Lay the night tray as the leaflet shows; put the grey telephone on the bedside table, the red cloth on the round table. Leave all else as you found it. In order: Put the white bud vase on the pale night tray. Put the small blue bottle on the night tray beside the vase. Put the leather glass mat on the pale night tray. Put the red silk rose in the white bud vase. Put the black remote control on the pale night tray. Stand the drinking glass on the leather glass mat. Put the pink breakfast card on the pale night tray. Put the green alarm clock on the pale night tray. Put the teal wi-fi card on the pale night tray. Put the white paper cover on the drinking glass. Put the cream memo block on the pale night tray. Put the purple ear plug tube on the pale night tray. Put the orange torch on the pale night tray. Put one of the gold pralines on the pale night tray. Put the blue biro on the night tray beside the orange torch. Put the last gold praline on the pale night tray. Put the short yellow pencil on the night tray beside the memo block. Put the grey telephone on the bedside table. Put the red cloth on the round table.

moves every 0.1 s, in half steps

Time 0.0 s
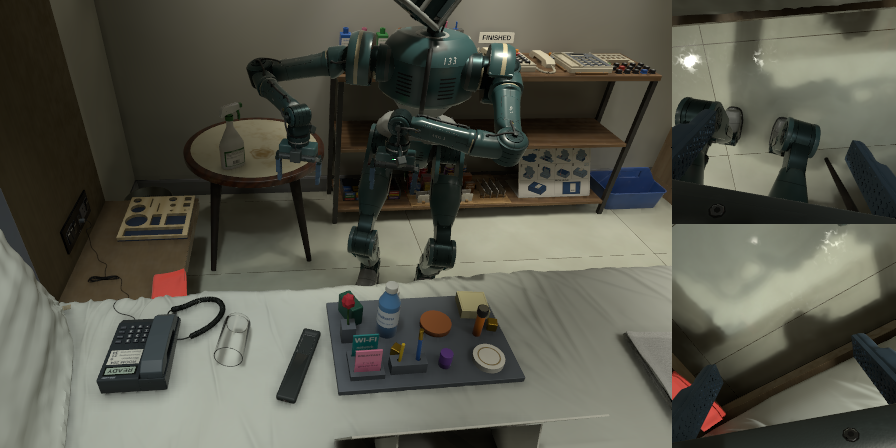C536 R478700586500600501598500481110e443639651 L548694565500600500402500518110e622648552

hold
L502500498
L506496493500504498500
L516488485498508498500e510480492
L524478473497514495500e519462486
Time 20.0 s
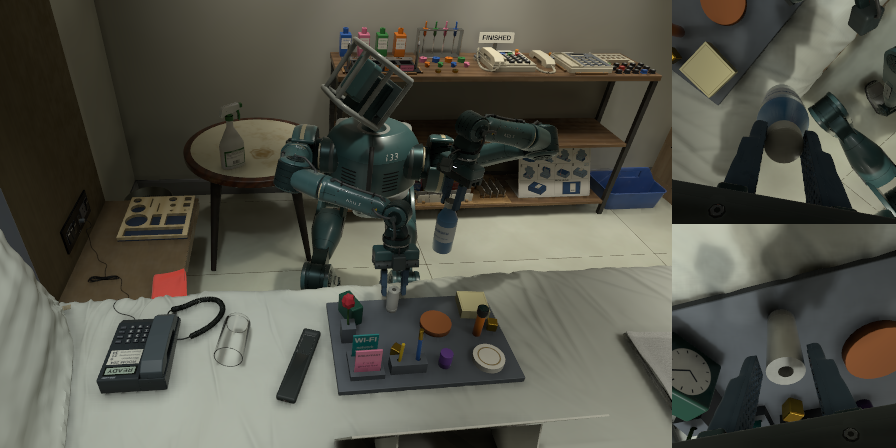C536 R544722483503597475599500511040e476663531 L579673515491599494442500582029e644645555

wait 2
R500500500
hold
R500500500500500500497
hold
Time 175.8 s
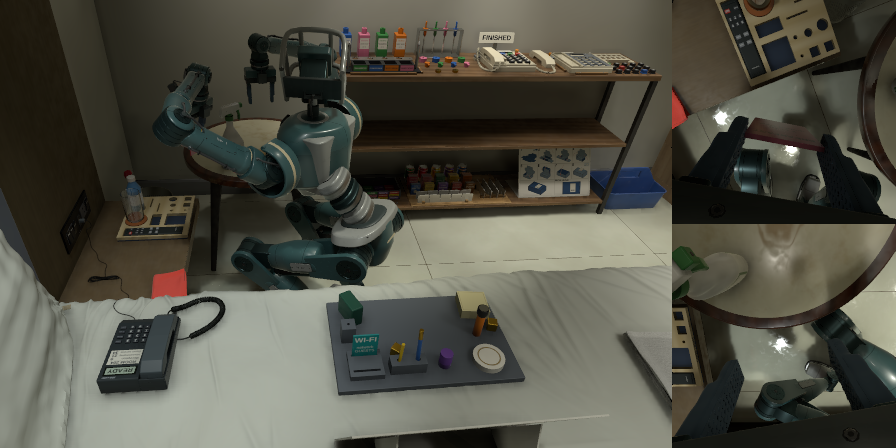C536 R435685701500600500595500532072e493652743 L386684630477597512546500589060e398640549

B500498463
B500499479
hold
hold
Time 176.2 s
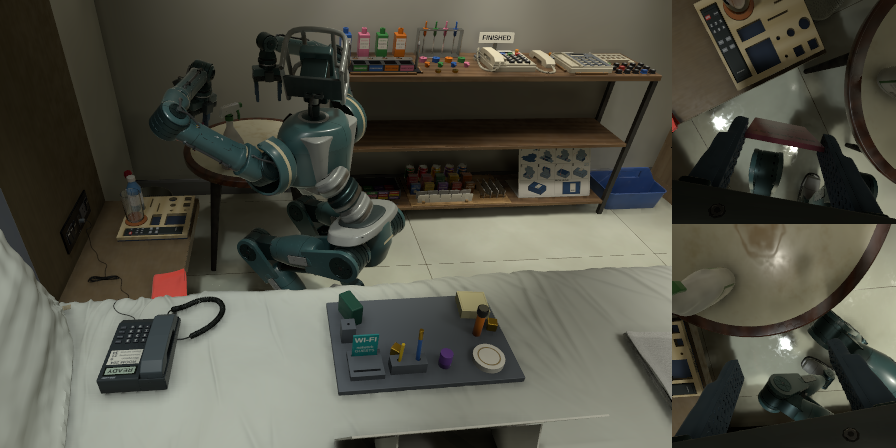C536 R442685705500600500597500525072e502652743 L388684639478597514552500585060e393640557

hold
hold
hold
L491510504500498500500
L479522510500494500500
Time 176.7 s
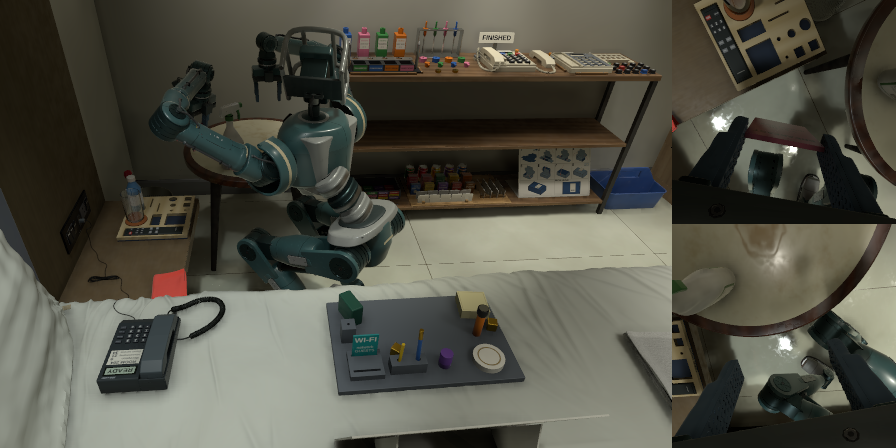C536 R441685705500600500597500525072e502652743 L386686639478597513551500586060e393640557

L461540518500488500500
L448556523500484500500
L436568529500482500500
L432574530500480500500e477518538
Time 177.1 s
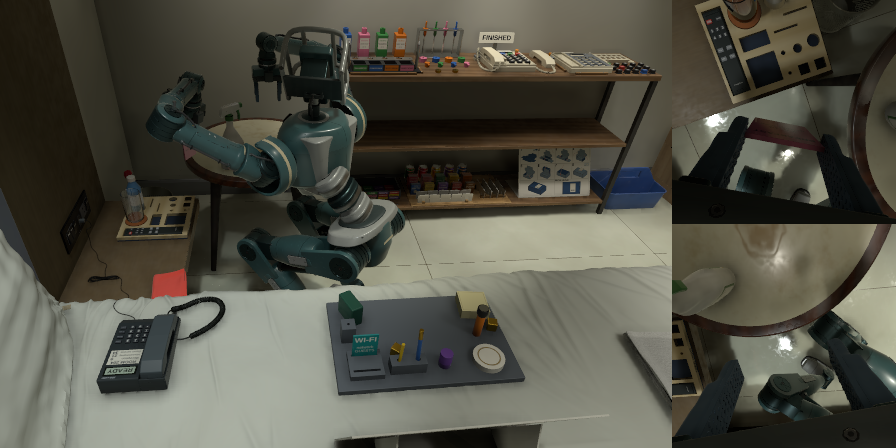C536 R441685705500600500597500525072e502652743 L374698644477597510540500591060e389644562

L428576531502478500500e478520542
L427576533502478502500
L429576534500480502500
L430576532500480500500
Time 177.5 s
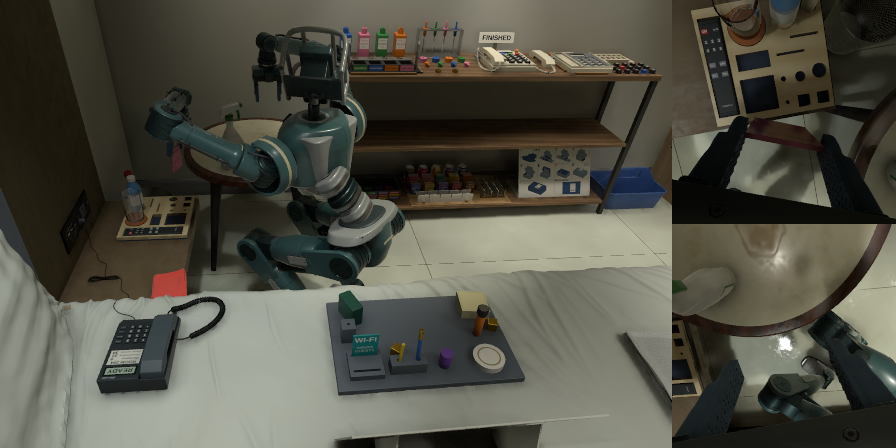C536 R441685705500600500597500525072e502652743 L359714651475597506526501597060e384649573

L428576531502478500500
L427576533502478500500e483538560
L429576536502480502500e486540564
L427576533500480502500e487548567
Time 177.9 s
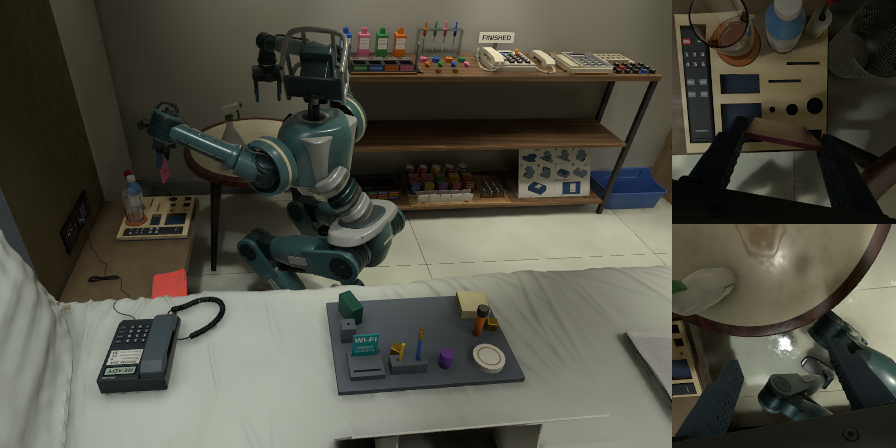C536 R442685705500600500597500525072e502652743 L345729657475597503512500599060e380658585

L427576533500478500500e491556570
L429574534502478500500
L433570532502480502500
L441560528502484502500
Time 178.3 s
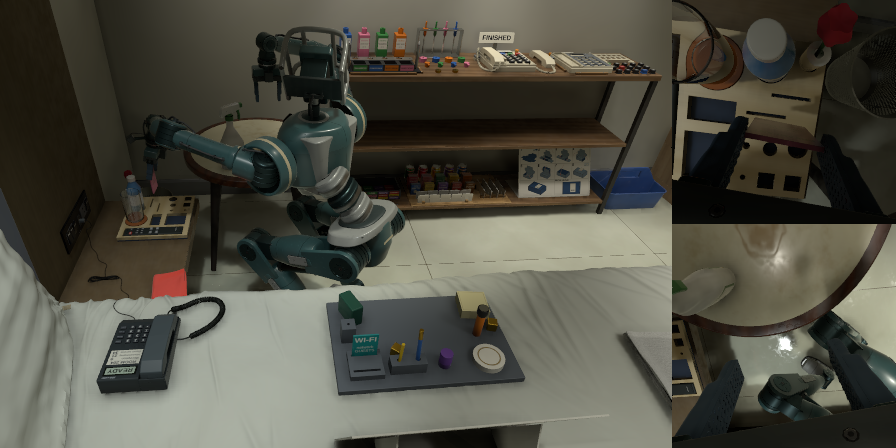C536 R441685705500600500597500525072e502652743 L329747664474597498495500600060e378671600

L456546521500488500500
L470530514500492500500
L486514509
L495502503502498502500
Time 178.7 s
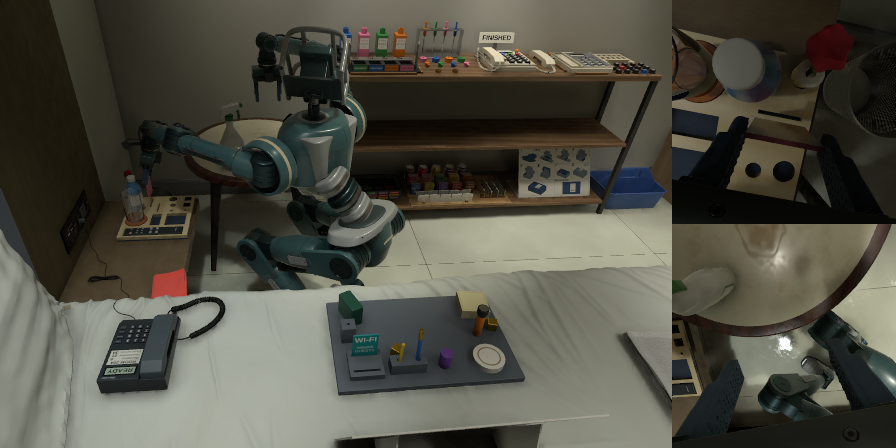C536 R441685705500600500597500525072e502652743 L324752666475597497490500599060e380681609

hold
hold
L498512500
L498524500500500502500
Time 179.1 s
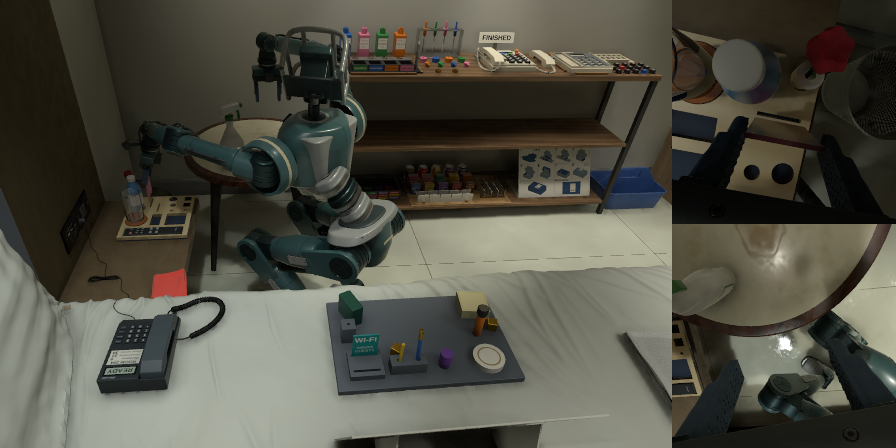C536 R441685705500600500597500525072e502652743 L323754666474596497489500599060e380681608

L498536500
L500538500500500502500
L500532500
L500520500
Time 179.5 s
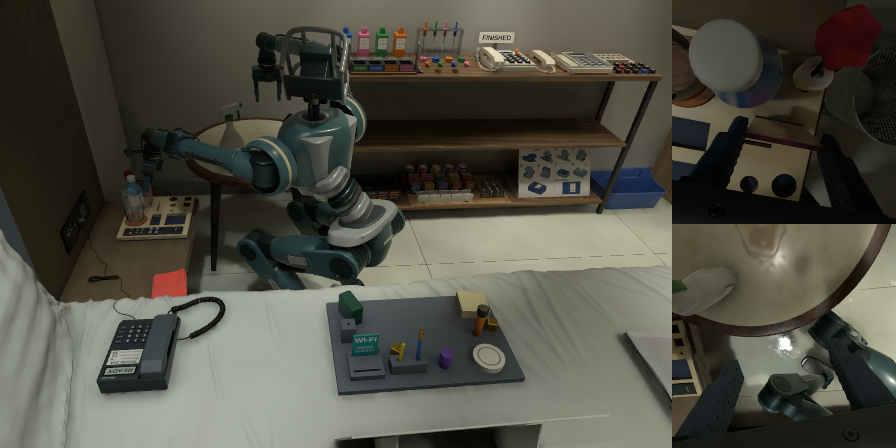C536 R441685705500600500597500525072e502652743 L323761666473596497489500599060e380685609

hold
L500502500
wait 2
L500506500
L500510500
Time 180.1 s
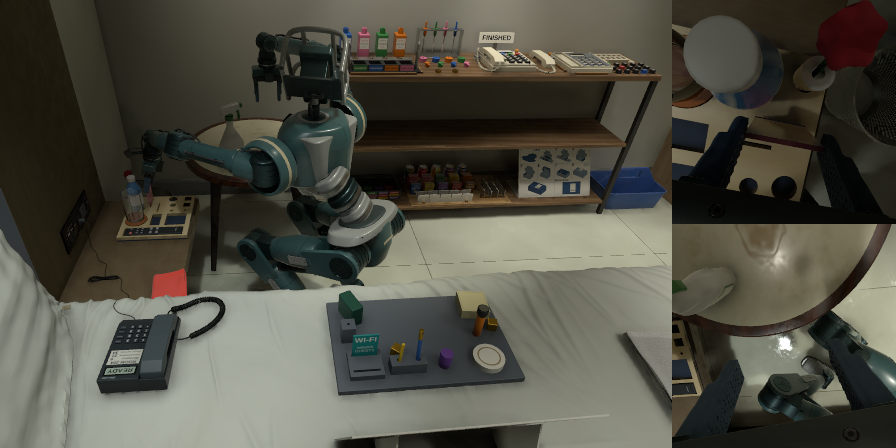C536 R441685705500600500597500525072e502652743 L323762666473596497489500599060e380686610

L500516502
L500516500
L500516500
L500512500
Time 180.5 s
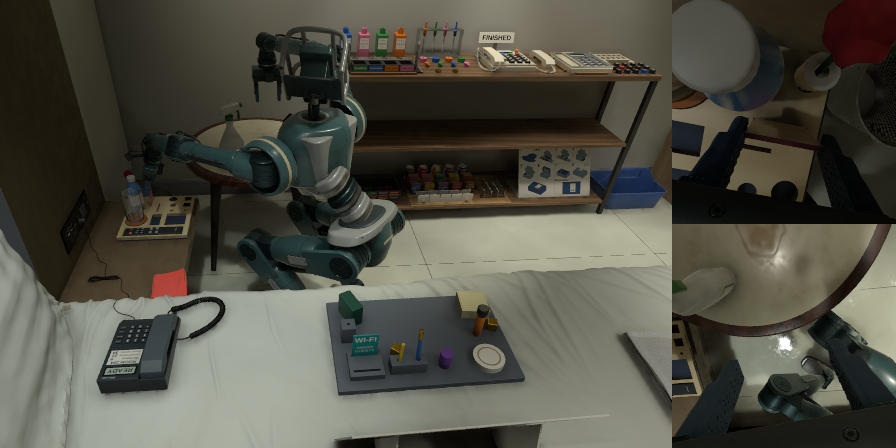C536 R441685705500600500597500525072e502652743 L323765666473596497489500599060e380688610

hold
L500502500
L500502500
hold
L500502500500500500510
L500502500500500500506
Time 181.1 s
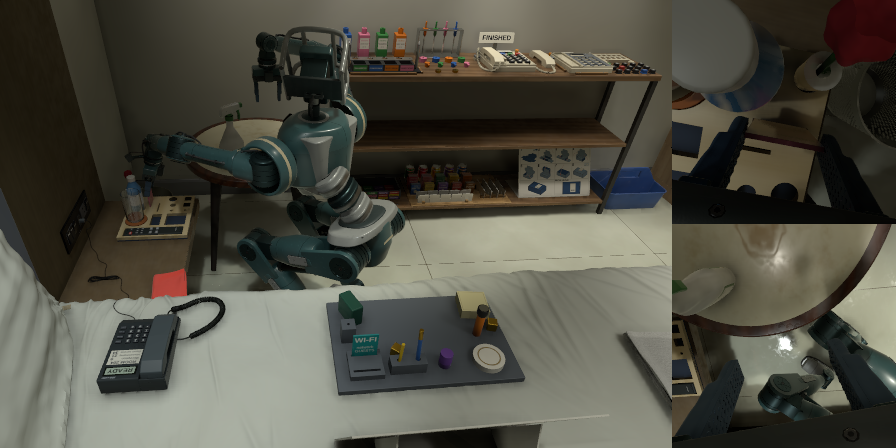C536 R442685705500600500597500525072e502652743 L323766666473596497489500599061e380689611

hold
hold
hold
L500494500
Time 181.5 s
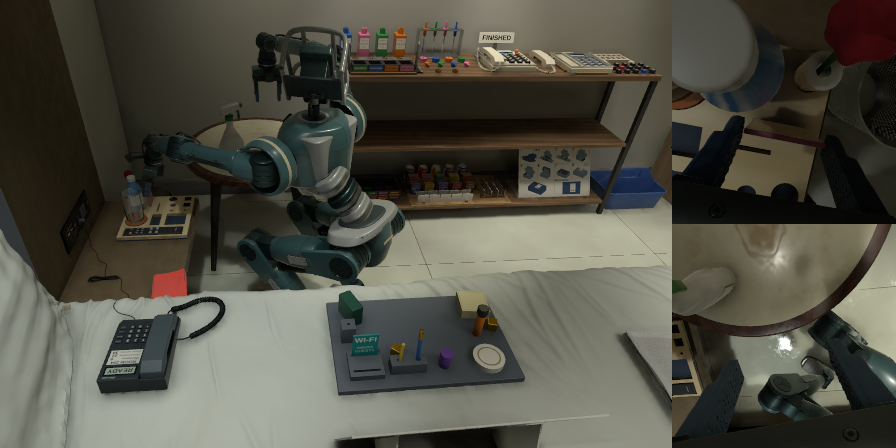C536 R441685705500600500597500525072e502652743 L323766666473596497489500599066e381689611

L500488500
L502474498500502500500
L507460497500504500500
L518442492500508500500
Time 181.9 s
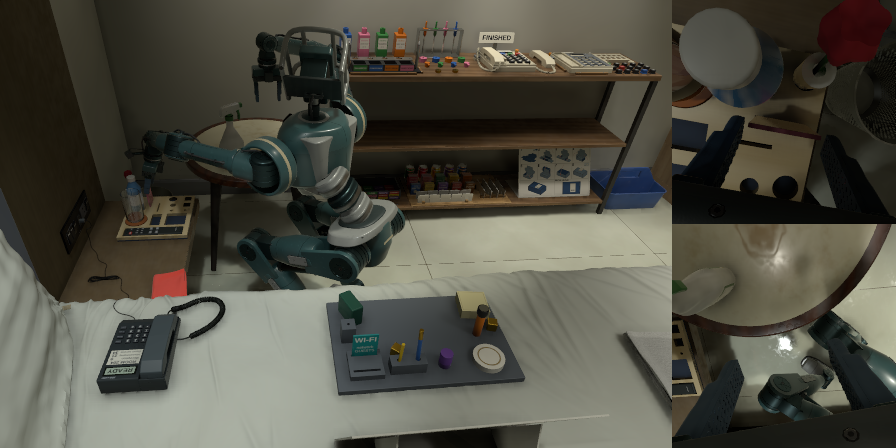C536 R441685705500600500597500525072e502652743 L324761666472596497491500600066e380685608

L532434485500512500500
L548426478500520500500
L561424474500526498500
L568422472500528498500
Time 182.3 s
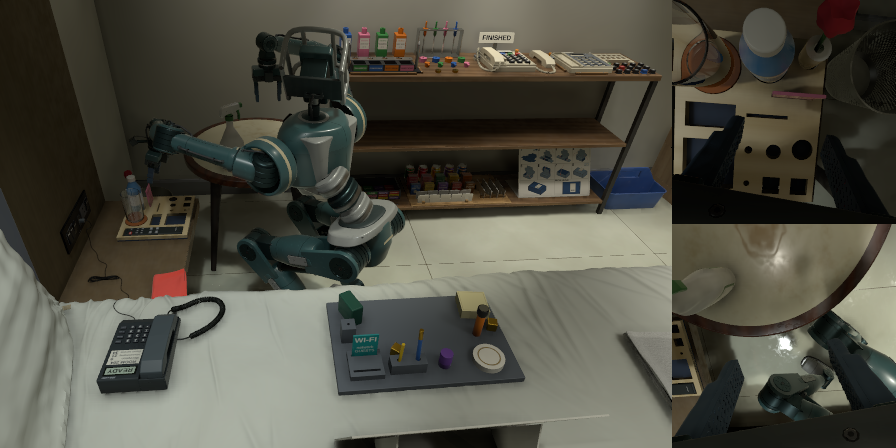C536 R441685705500600500597500525072e502652743 L333746662472596501505500600066e377672595

L570420472500528500500e505438431
L570422470498528500500e510442437
L570424470498528498500e511454439
L570422470498530498500e515458440
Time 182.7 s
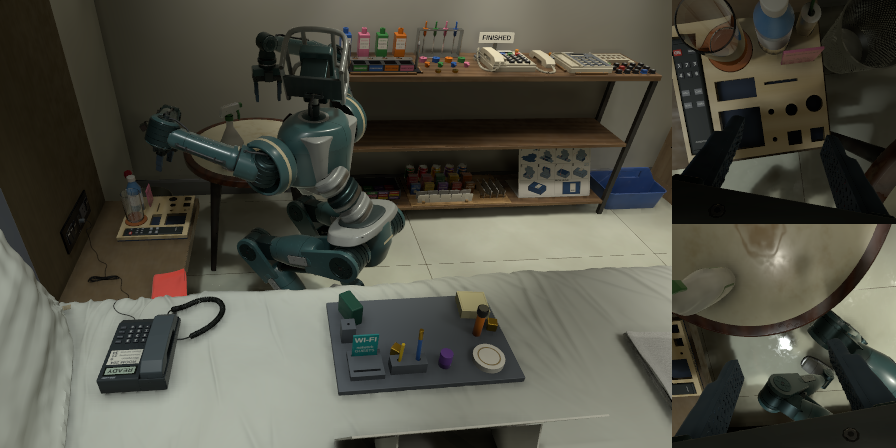C536 R441685705500600500597500525072e502652743 L346731657472596506523500597066e379660580

L570422470498530498500
L570422472498528498500
L570422472498528498500
L570422472500530500500
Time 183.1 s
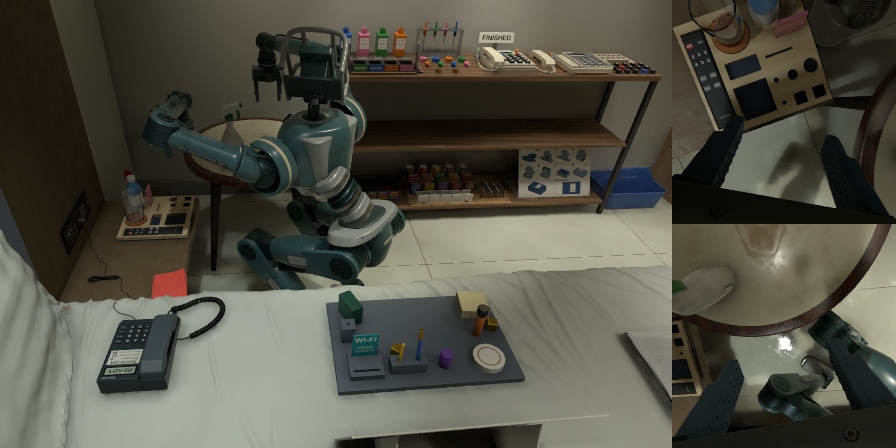C536 R441685705500600500597500525072e502652743 L361714651475596512543500590066e382653569

L570422470500530500500e522472456
L570422470498528498500e525470460
L572420473498528498500
L565428473498528498500
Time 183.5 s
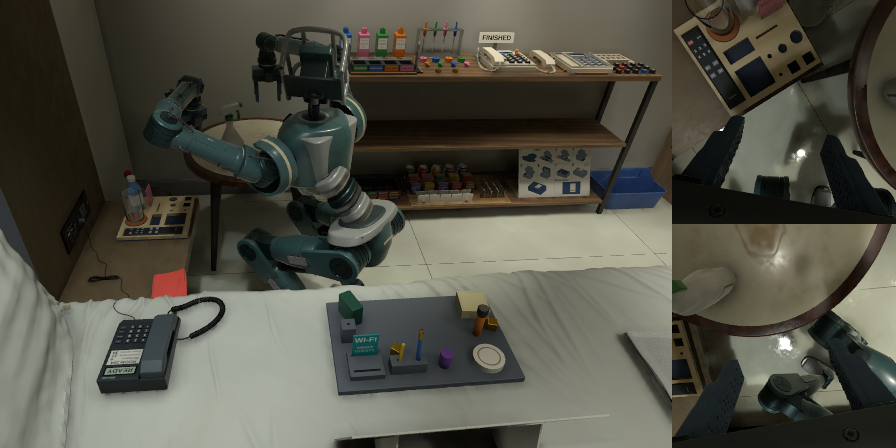C536 R441685705500600500597500525072e502652743 L378695644478596517563500578066e387647559

L556436478498524498500
L543452483498518498500
L529468490500512500500
L513486495
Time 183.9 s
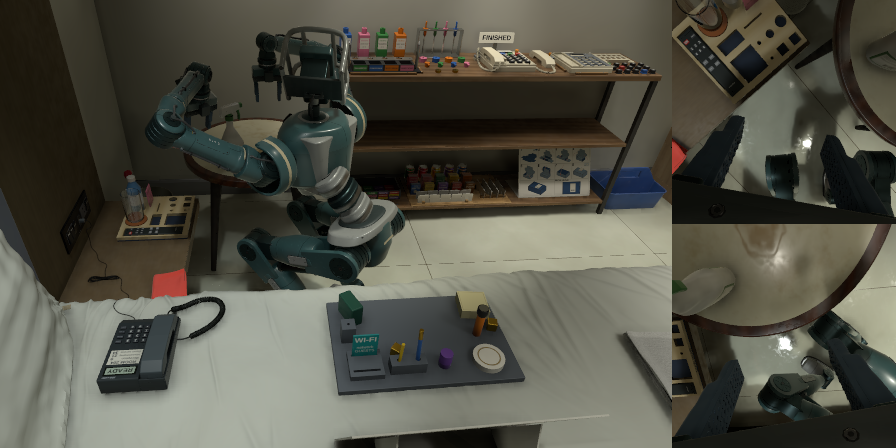C536 R441685705500600500597500525072e502652743 L388685640481596520573500568066e390645556

hold
hold
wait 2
B500500504
B499500515
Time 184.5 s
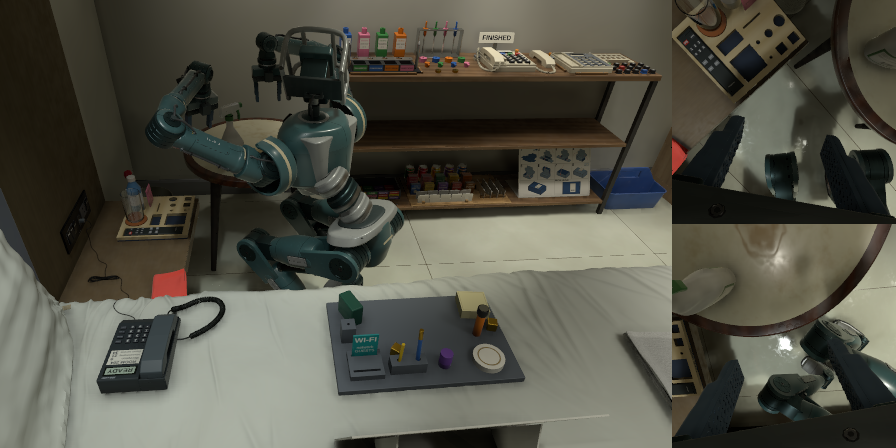C536 R441685705500600500597500525072e502652743 L388684640481596520573500568066e391645555

B498501530
B497501545
B497501557
B496501566
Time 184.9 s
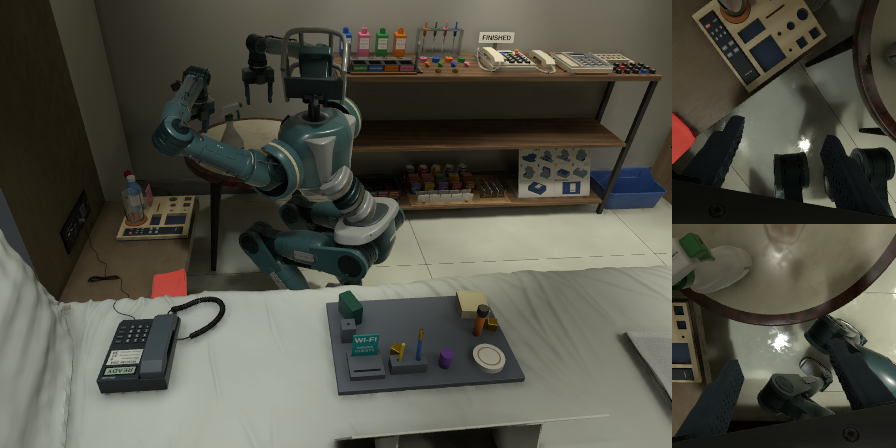C536 R432685697500600500593500537072e487652742 L388684626479596518565500576066e400645542

B496502571
B496502572
B496501569
B496501562
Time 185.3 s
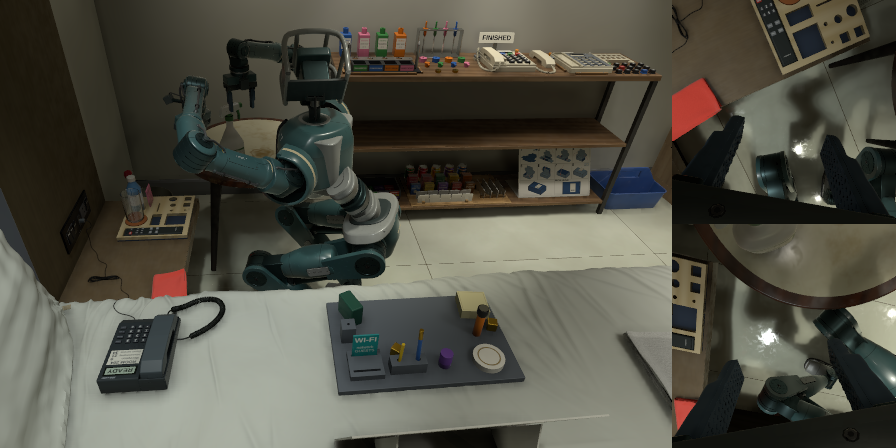C536 R418685681500600500583500556072e463652737 L390684602476596513547500588066e420645523

B497501552
B498501539
B499500524
B500500511
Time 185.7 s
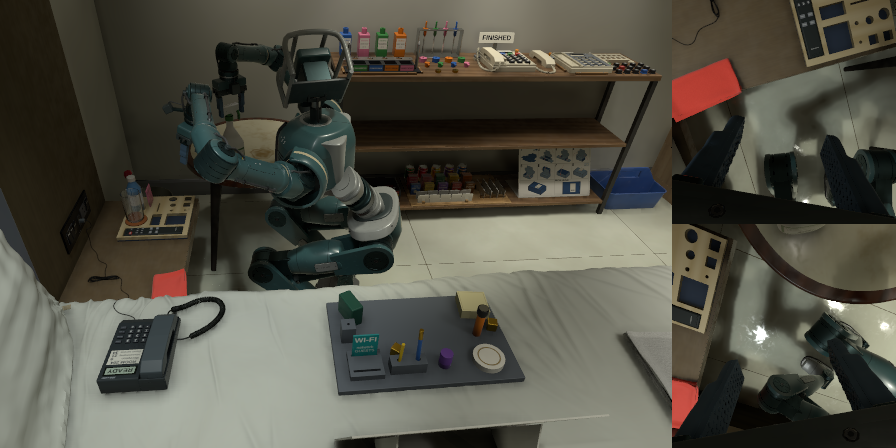C536 R412685670500600500576500565072e449652731 L394684588474596510536500593066e433645514

B500500511
B499501523
B498502540
B497503554
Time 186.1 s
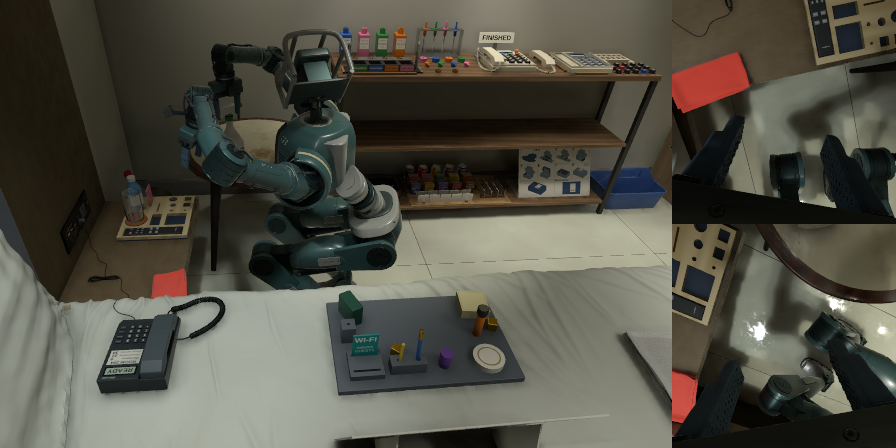C536 R409685664500600500571500570072e442652728 L396684581474596508530500596066e440645509

B497503564
B497503570
B497503572
B497503571
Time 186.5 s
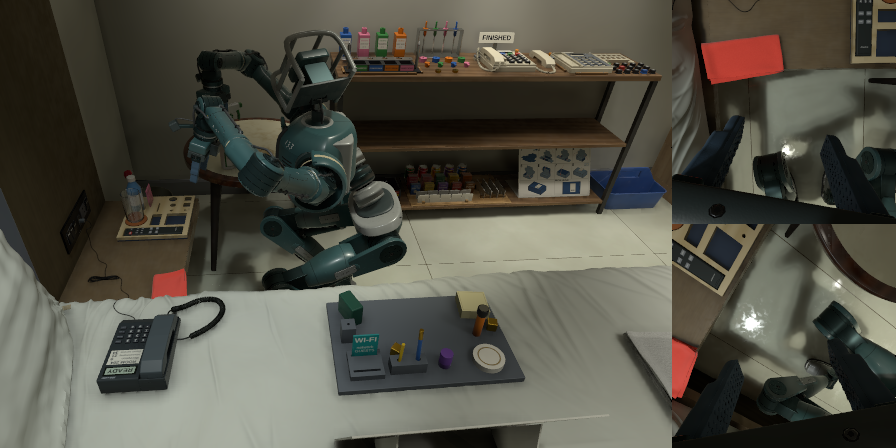C536 R403685644500600500555500583072e422652713 L406684560473596503510500600066e464645499

B497502564
B498502555
B499502543
B499501529
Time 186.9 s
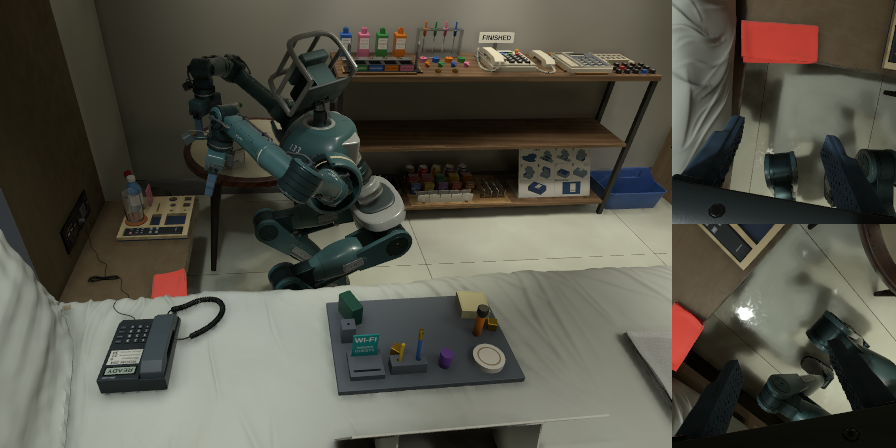C536 R400685629500600500542500591072e408652698 L417684546473596498494500600066e485645494

B499500513
B500501509
B500502519
B499502536
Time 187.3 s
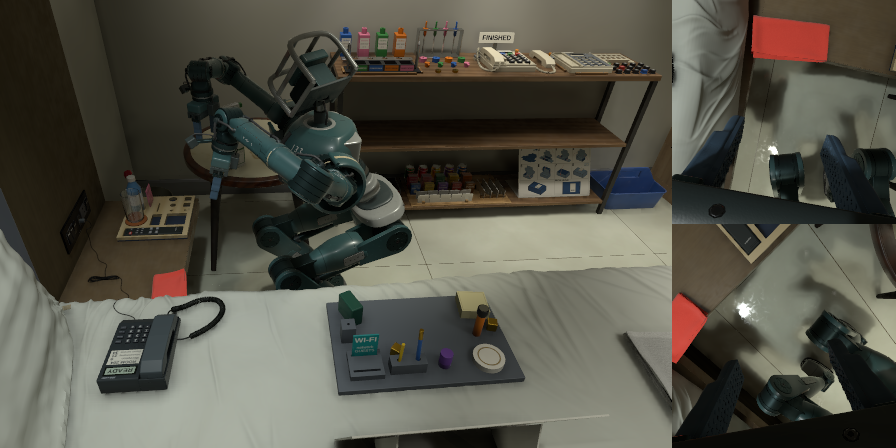C536 R400685622500600500536500593072e405652693 L422684541473596497488500599066e491645493

B499502550
B499503561
L500500500 B499504568
B498505572
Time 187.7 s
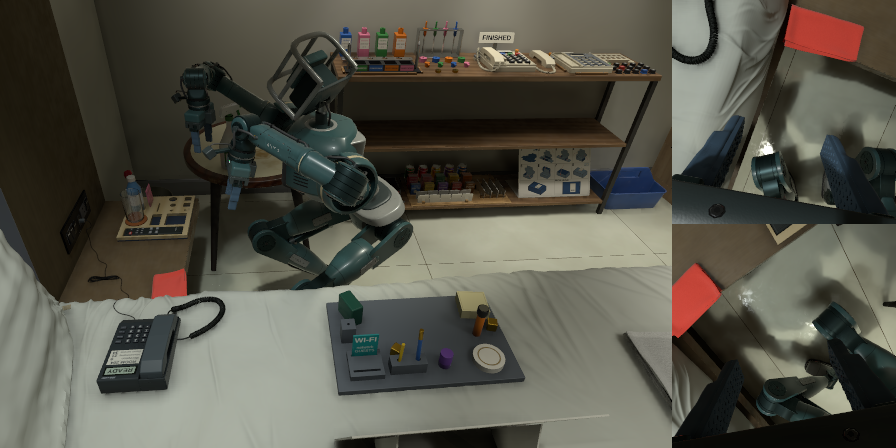C536 R401685604500600500520500598072e393652675 L436684528474596492471500596066e513645493

B499504571
B499504567
B499503558
B499503546
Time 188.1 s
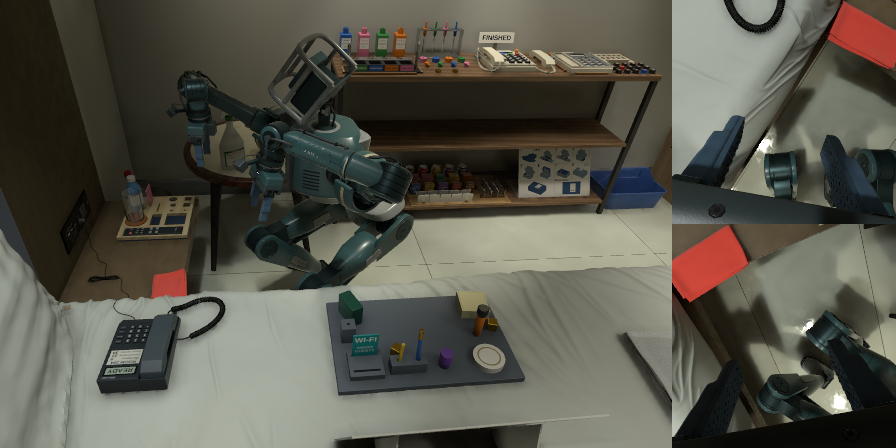C536 R406685583500600500500500600072e385652652 L456684516476596487453500588066e538645496

B499502533
B500501517
B500500509
B500501515
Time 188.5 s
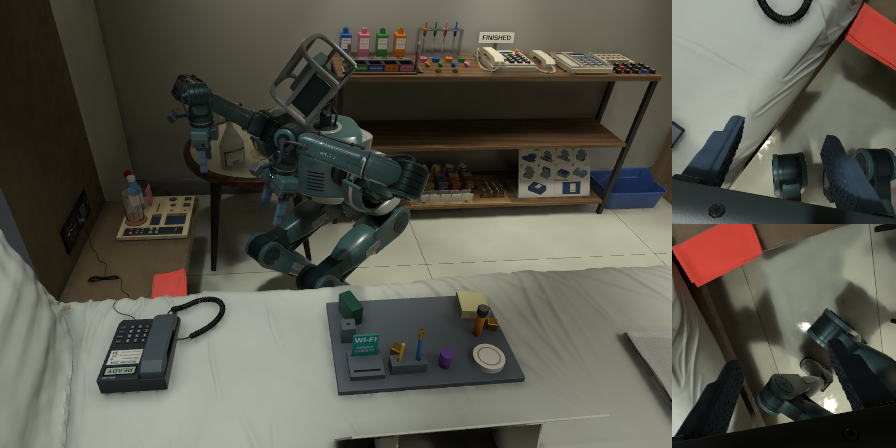C536 R409685577500600500494500600072e383652643 L463684513477596486448500585066e546645499

B500502530
B500503546
B501503558
B501504567
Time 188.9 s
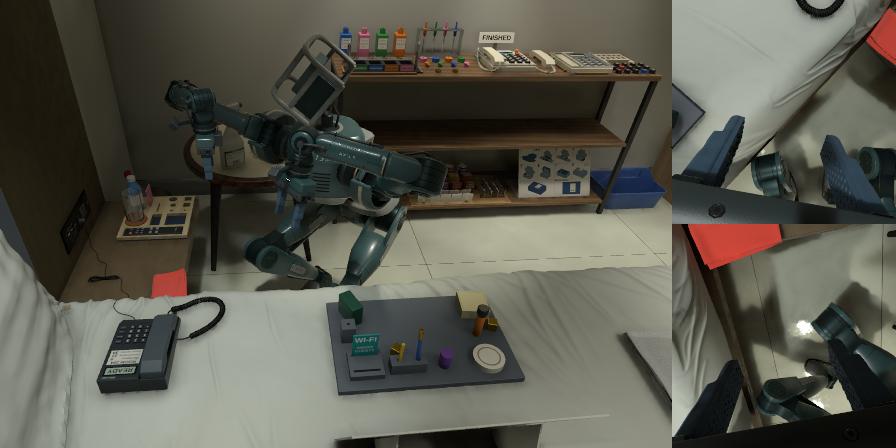C536 R415685565500600500481500598072e380652628 L476684508479596483437500578066e560645504

B501504571
B500504571
B500504568
B500504561
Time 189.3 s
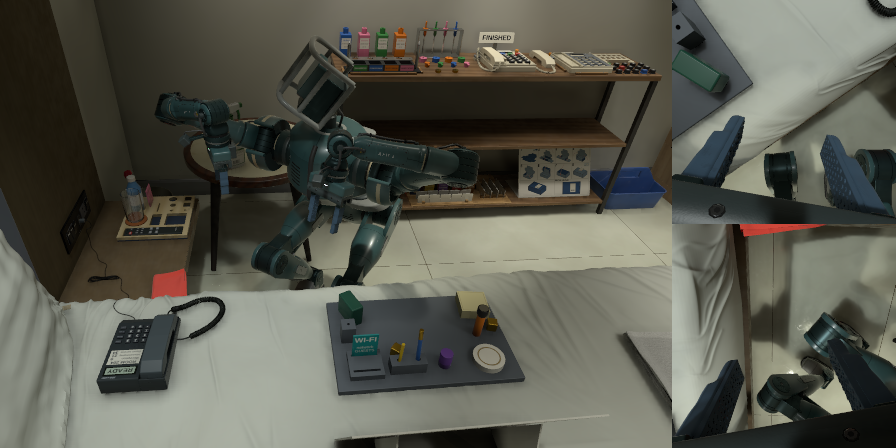C536 R428685546500600500461500592072e381652601 L500684504483596479422500563066e583645518

B501503551
B501502539
B500501524
hold
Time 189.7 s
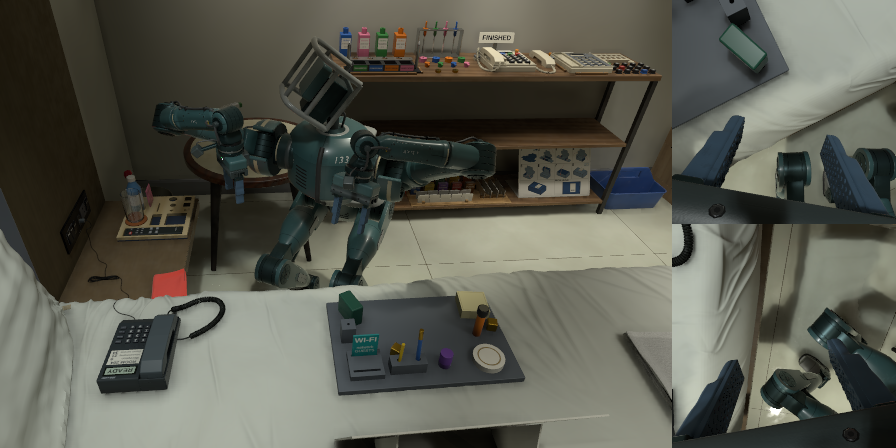C536 R437685537500600500450500587072e384652585 L514684503485596477415500553066e594645527

hold
hold
hold
R500500500500500500507 L503504488500496500503
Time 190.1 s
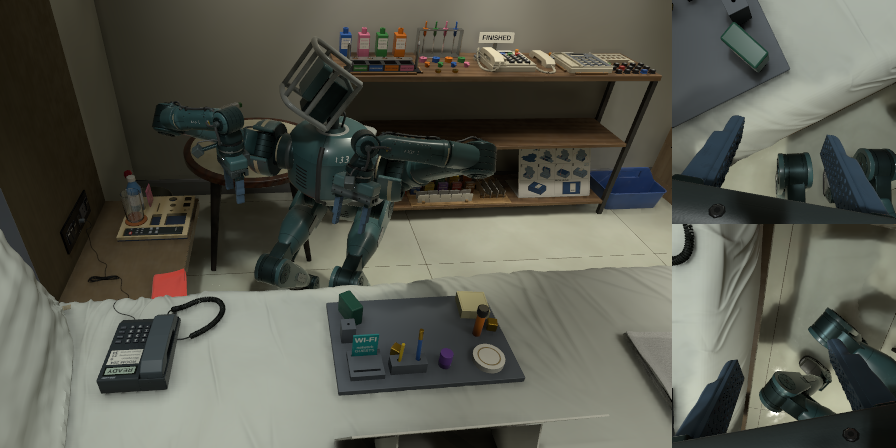C536 R437685537500600500450500587072e384652585 L513684503486596477415500553066e594645527

L506510473500492500500
L509520451500484500500
L513526433500478500500
L516532418500474500500
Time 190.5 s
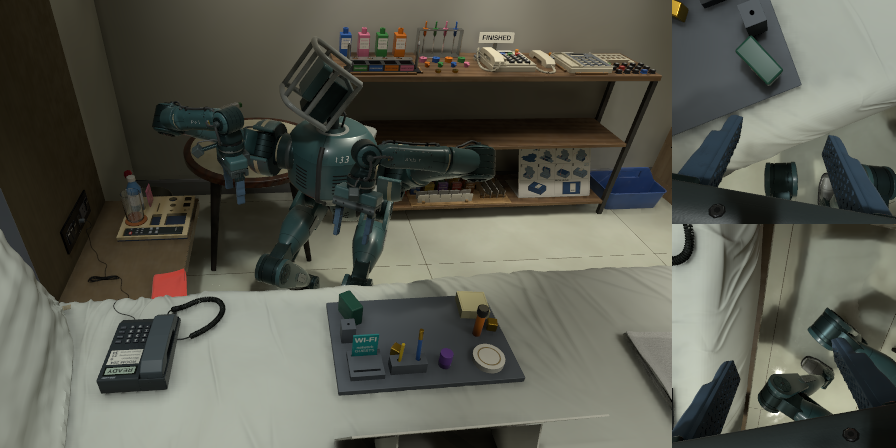C536 R437685537500600500450500587079e384652585 L515688494488596476410500544069e594647525

L518534410500474500500e487512483
L519536406500472500500e483510482
L519534406498470500500e478512479
L518536408498470500500e474514478
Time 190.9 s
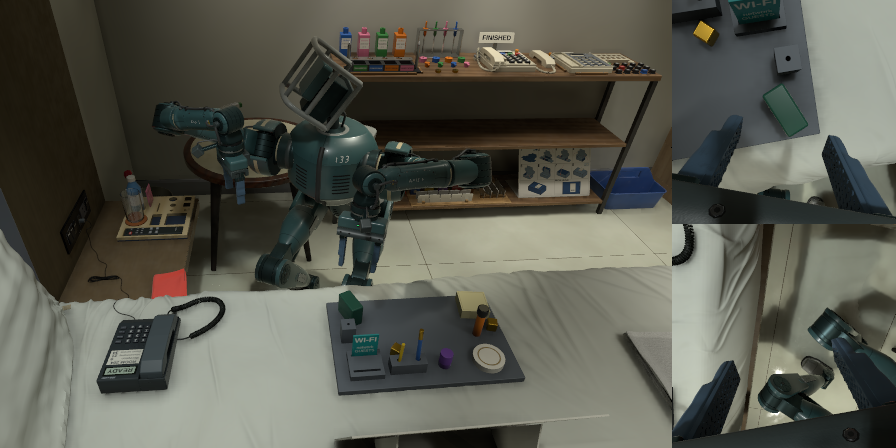C536 R437685537500600500450500587079e384652585 L520695474494596474403500524069e590650521

L516536407498472500500
L519536406500472500500
L518534410500472500500
L517532416498472500500
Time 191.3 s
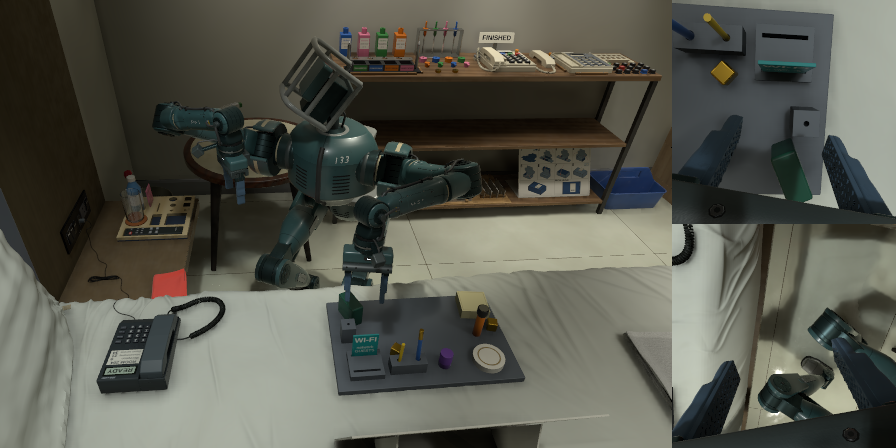C536 R437685537500600500450500587079e384652585 L524703454500597474400500503069e583654515

L512528425498476500500
L511522443498482500500e465508484
L506514462500488500500
L502504482
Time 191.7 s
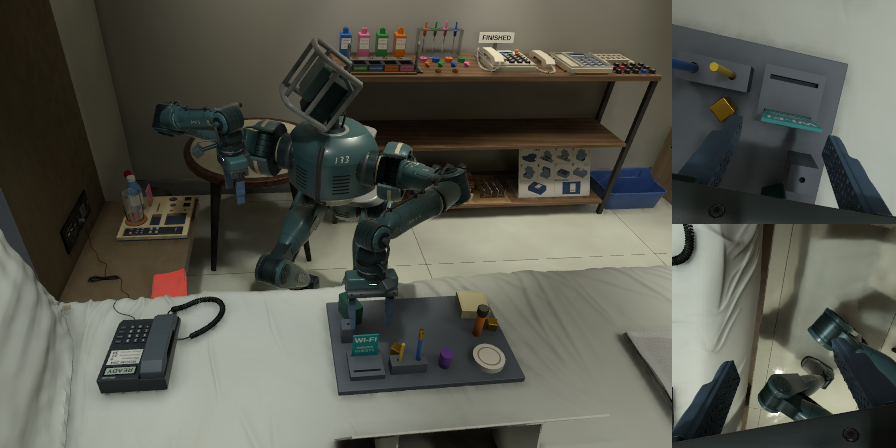C536 R437685537500600500450500587079e384652585 L527708442504596474401501489069e575657511

hold
hold
hold
L495504497498500502500
